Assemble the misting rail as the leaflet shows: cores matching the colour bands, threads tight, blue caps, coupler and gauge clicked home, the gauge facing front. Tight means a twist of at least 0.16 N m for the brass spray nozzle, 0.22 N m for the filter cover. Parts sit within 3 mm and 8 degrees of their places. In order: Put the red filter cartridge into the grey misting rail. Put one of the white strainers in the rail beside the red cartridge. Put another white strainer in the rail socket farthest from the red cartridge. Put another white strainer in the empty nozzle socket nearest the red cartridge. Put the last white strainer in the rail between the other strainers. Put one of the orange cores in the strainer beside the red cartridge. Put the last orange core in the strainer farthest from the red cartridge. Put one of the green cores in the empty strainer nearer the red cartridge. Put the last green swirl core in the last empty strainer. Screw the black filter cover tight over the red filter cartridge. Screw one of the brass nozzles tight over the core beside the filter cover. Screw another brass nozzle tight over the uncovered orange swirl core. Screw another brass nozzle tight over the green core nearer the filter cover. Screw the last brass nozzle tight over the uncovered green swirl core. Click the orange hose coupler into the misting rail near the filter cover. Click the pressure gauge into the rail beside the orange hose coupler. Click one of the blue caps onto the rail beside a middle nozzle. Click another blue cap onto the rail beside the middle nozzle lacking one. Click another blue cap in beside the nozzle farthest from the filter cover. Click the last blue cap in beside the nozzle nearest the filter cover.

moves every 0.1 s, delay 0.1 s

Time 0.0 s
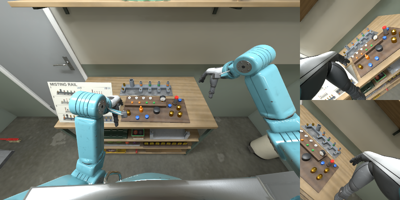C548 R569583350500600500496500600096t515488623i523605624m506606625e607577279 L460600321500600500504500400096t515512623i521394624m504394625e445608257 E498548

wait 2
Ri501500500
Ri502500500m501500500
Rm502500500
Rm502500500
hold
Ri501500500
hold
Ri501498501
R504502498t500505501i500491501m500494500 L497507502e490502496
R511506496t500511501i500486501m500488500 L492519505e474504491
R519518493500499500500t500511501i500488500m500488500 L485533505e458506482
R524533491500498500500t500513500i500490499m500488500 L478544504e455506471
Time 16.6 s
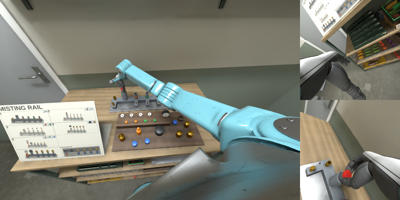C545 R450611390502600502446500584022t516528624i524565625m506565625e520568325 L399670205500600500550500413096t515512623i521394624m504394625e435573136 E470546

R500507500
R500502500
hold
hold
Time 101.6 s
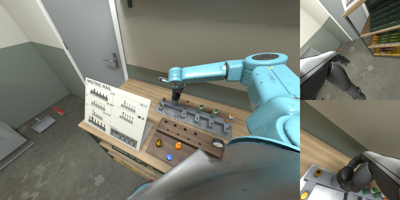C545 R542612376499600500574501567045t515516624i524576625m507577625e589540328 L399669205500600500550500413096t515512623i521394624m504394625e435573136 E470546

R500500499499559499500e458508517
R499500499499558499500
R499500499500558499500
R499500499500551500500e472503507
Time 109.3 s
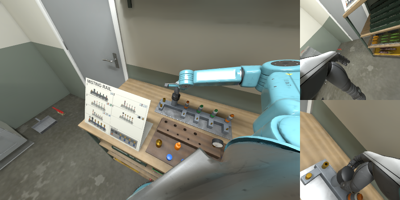C545 R542612376499600500534501594045t515516624i524576625m506577625e597542322 L399669205500600500550500413096t515512623i521394624m504394625e435573136 E470546

R500500499500559498500e453506526
R500500499499559499500
R500500499499559499500
R500500499499558499500e463509512
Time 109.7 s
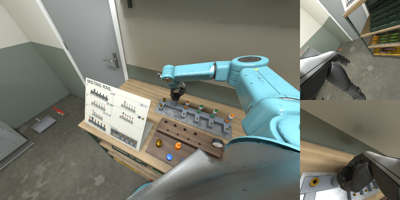C545 R542612376499600500593501536045t515516624i524576625m506576625e580544333 L399669205500600500550500413096t515512623i521394624m504394625e435573136 E470546

R499500499500558499500e465504510
R499500499500547500500e474498507
R499500500500525500500
hold
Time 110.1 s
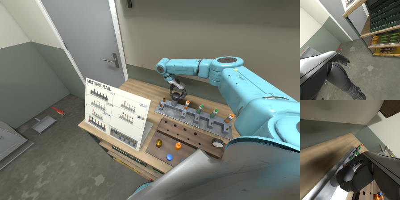C545 R542612376500600500593500464045t515516624i524576625m506576625e566546336 L399669205500600500550500413096t515512623i521394624m504394625e435573136 E470546

hold
hold
Rt501515498i499492499m500492498
Rt500501500i500499500m500499500e500495500
Rt500499500i500501500m500501500
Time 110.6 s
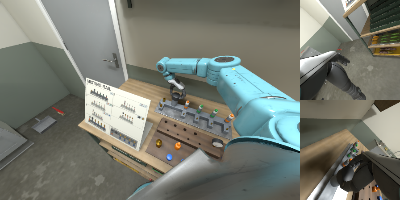C545 R542612376500600500588500452046t515516624i524576625m506576625e565546337 L399669205500600500550500413096t515512623i521394624m504394625e434573136 E470546

R500500500500498500500t500498500i500501500m500501500
R500500500500496500500t500498500i500502500m500502500
R500500500500490500500t500498500i500502500m500502500e503494500
R500500500500471500500t500494500i500507500m500507500
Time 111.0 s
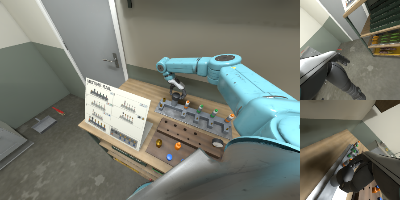C545 R542612376500600500589500454050t516513624i524579626m506579626e565545337 L399669205500600500550500413096t515512623i521394624m504394625e435573136 E470546

R501500500500452500500t500496500m500505500
R501500500500442500500i500504500
R501500500500441500500e536489488
R500500500500441500500i500499500
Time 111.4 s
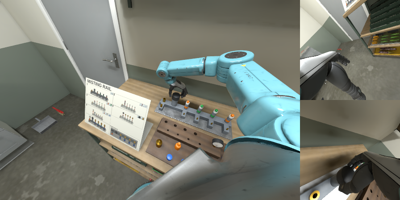C545 R542612376500600500599500512061t516509625i524585626m506584626e574541335 L399669205500600500550500413096t515512623i521394624m504394625e435573136 E470546

R500500500500440500500
R500500499500440501500
R500500499500441501500
R501500500500441501500
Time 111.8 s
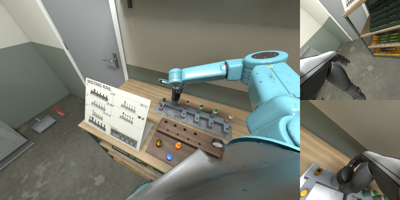C545 R542613376500600500554500584061t516509624i524584626m506584626e591539327 L399670205500600500550500413096t515512623i521394624m504394625e435573137 E470546

R501500501500442500500
R501499501500449501500
R501499501500458501500
R501500501500462501500
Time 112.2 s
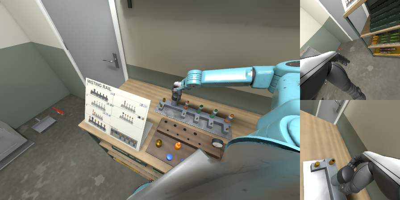C545 R542613376501600499475501597061t516509624i524584626m506584626e606540315 L399670205500600500550500413096t515512623i521394624m504394625e434573137 E470546

R501500502500465501500
R501499502500467501500
R500499502500468500500
R500500501500467500500
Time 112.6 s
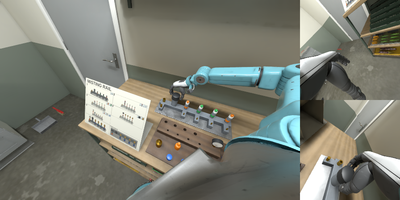C545 R542613376500600500431501572061t516509624i524584626m506584626e608540312 L399670205500600500550500413096t515512623i521394624m504394625e435573137 E470546

R500501500500465500500
R500500500500463500500
R499500500500461500500
R499500500500454501500
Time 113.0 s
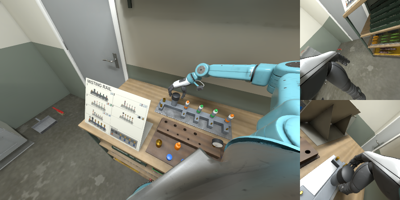C545 R543613376501600500407501536061t516509624i524584626m506584626e604540317 L399670205500600500550500413096t515512623i521394624m504394625e435573137 E470546

R499500500500445500500
R499500500500440500500
R499500500500440500500
R499500500500440499500
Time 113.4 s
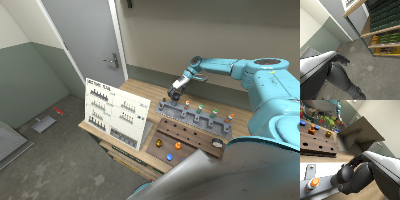C545 R542612376500600501406500467061t516509624i524584626m506584626e589544328 L399670205500600500550500413096t515512623i521394624m504394625e434573137 E470546

R499500499500440499500e437505523
R500500500500439498500
R501499501501442498500
R501499500500462498500
